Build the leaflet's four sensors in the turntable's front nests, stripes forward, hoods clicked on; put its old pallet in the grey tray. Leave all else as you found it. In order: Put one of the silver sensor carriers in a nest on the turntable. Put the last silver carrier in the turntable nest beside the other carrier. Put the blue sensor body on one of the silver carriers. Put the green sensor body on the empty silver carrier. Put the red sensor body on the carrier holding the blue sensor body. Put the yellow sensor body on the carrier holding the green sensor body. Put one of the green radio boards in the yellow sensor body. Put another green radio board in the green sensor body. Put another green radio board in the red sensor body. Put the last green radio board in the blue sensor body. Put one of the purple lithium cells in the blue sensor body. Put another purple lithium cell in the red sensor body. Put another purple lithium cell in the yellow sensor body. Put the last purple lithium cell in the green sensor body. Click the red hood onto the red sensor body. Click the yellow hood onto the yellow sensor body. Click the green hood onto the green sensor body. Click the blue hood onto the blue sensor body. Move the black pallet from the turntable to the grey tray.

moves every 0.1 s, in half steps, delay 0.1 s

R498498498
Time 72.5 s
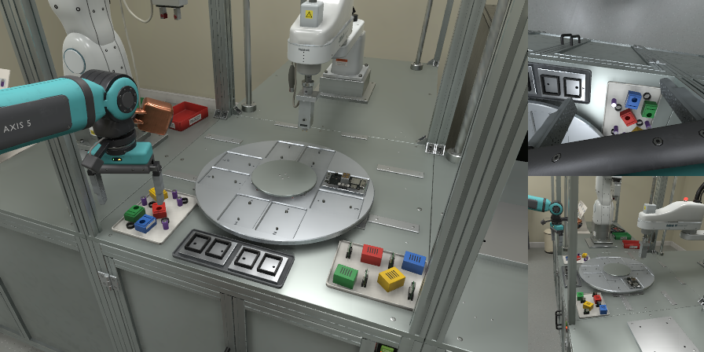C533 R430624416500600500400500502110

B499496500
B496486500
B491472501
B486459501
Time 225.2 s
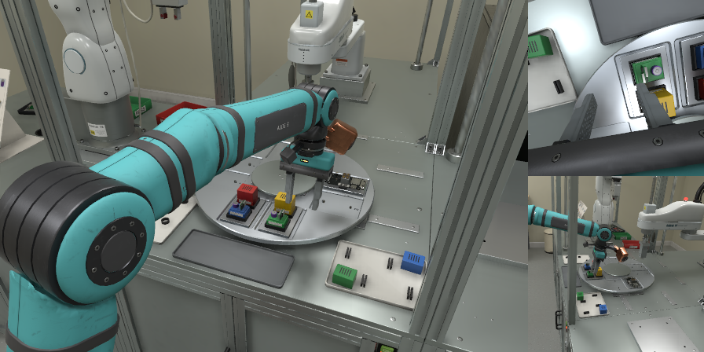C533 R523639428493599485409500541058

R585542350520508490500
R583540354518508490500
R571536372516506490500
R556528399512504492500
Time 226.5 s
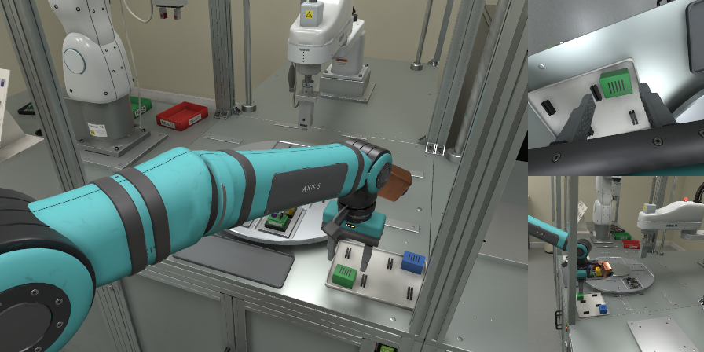C533 R542650396500600500411500546058

R498544498
R498538498
R498534498
R498524498
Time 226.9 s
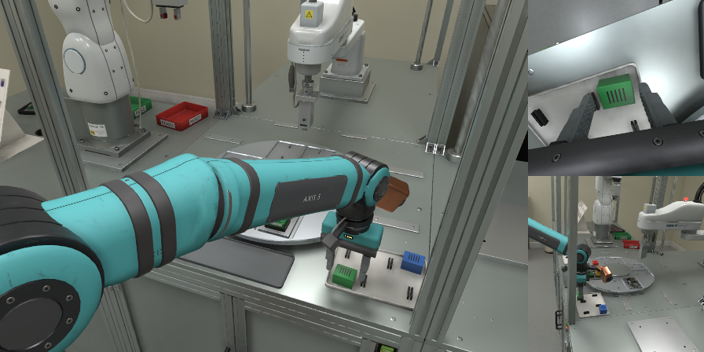C533 R542657396500600500411500546058

hold
hold
R498498498502500500474
hold
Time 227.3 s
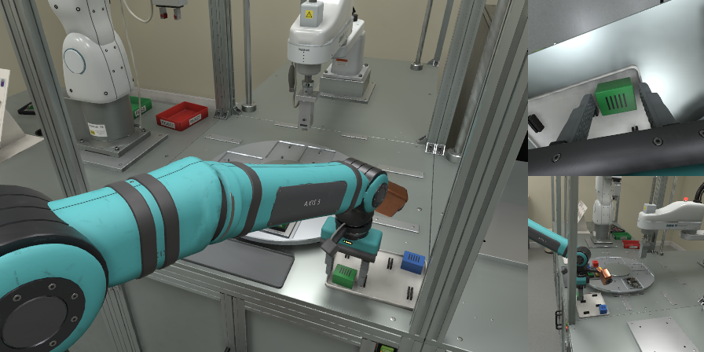C533 R542659396500600500411500546058

hold
R498496498500500500500
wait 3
R498480500
R496458502
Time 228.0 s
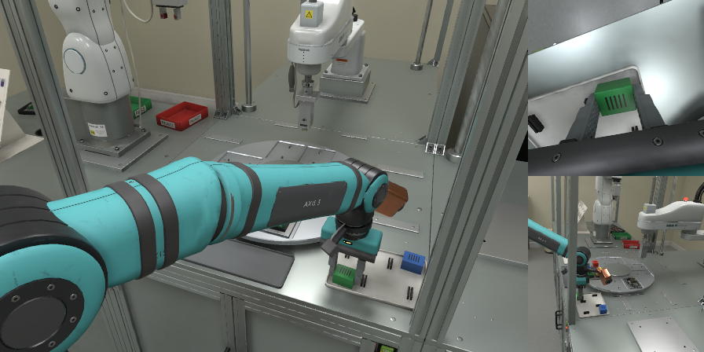C533 R542659396500600500411500546043

R484426514
R469404531500498500500
R439406561500496500500
R416422590500494500500
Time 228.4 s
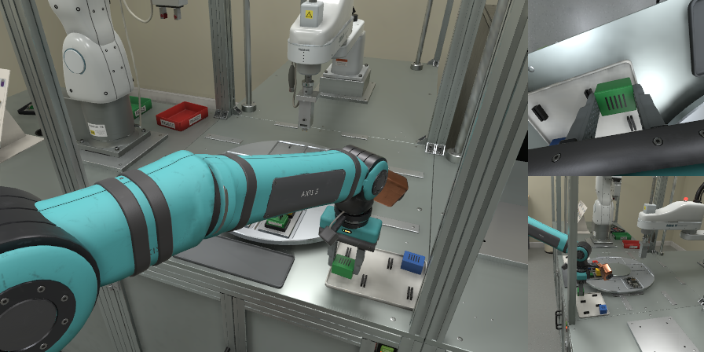C533 R541651398500600500411500545043

R394446610500492500500
R384464620500492500500
R381472625502492500500
R383476622502492502500
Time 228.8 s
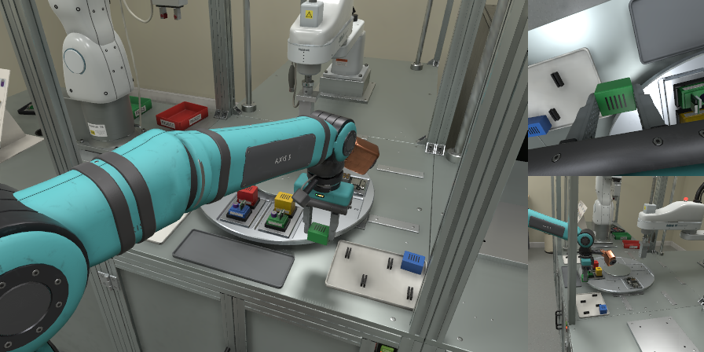C533 R527641412501600499409501542043

R396480608
R418484586502494502500
R445490555
hold
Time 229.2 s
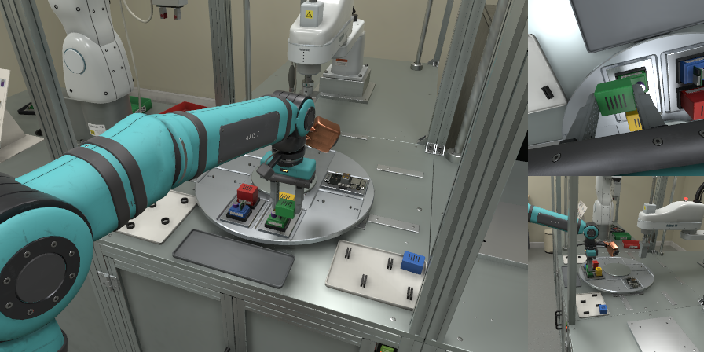C533 R511638430500600500408500539043

hold
R496496502500500500500
hold
hold
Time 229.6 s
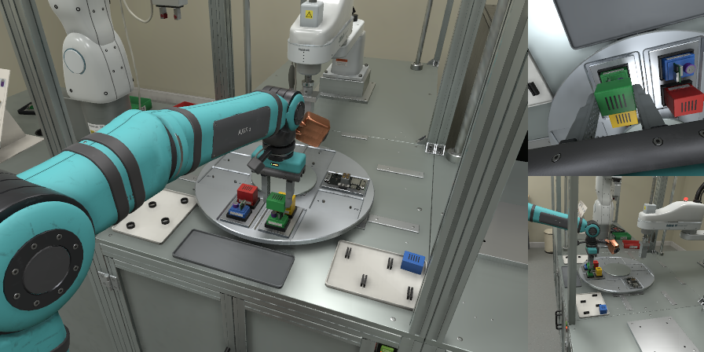C533 R507638433500600500407500538043

R498510498
R498524498
R498534498
R500538500
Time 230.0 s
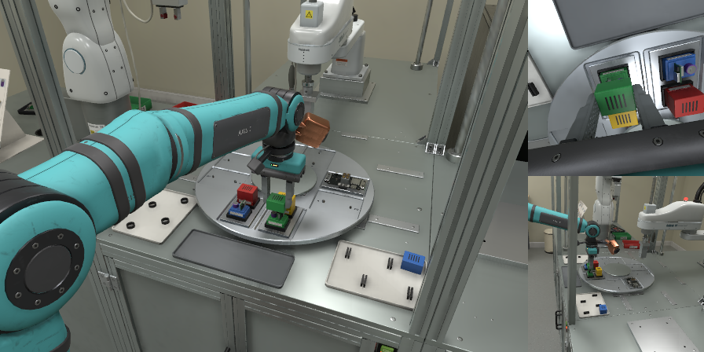C533 R507639433500600500407500538043

R500532498
R500528498
R498520498
R498518498500500500500
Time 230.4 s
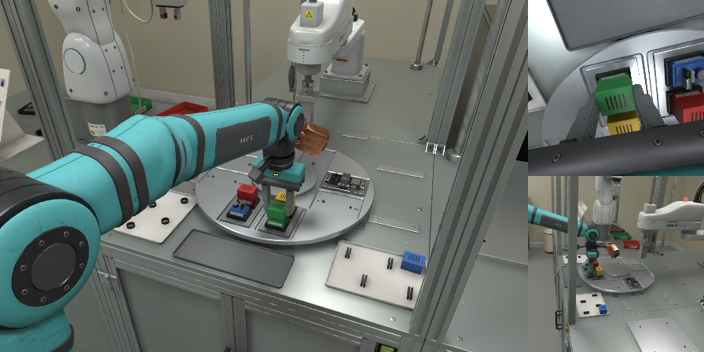C533 R508645434500600500407500538043

R498518498
R498520498
hold
hold
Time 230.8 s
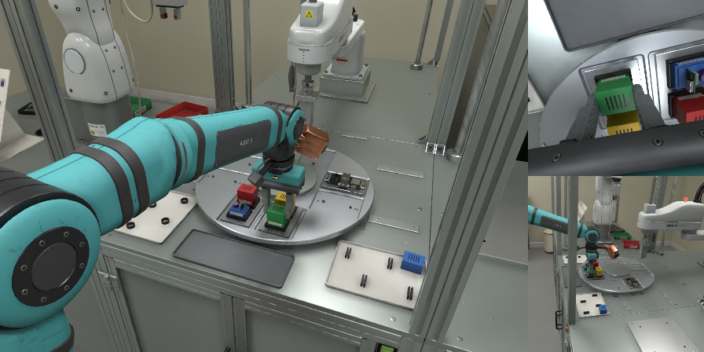C533 R508646433500600500407500538043

hold
R498508498
R498500498498500500510
R498498498
R498494498500500500500
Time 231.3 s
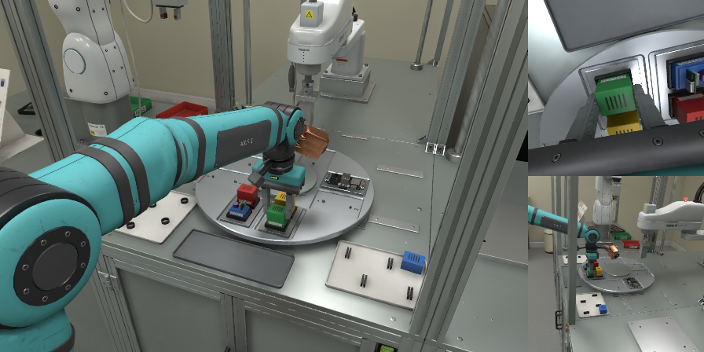C533 R508647434500600500407500538053

hold
R498488496
R500468498
R506442496
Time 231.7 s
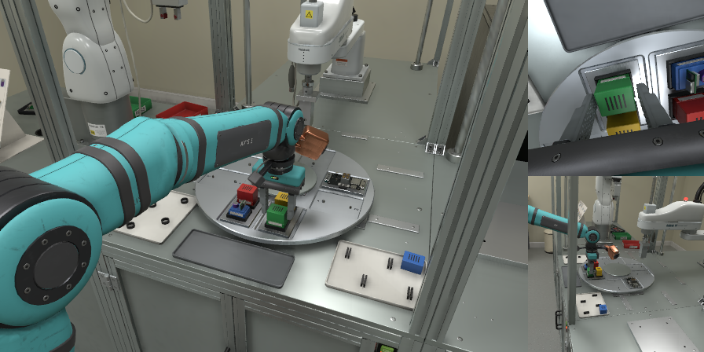C533 R508647433500600499407500538053

R534420485
R569418471500502500500
R607448456500504500500
R633482447500504500505
